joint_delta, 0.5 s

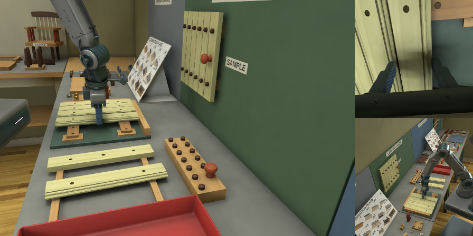R joints -35 30 -15 128 51 29 -37, 406 201 862, -6 25 -97, 21 -94 -26, 60. Torso joints 525. Base. Camera 581 -661 1212, 11 92 -38, 99 -10 5

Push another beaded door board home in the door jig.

R483503504493500497522499 B500500500
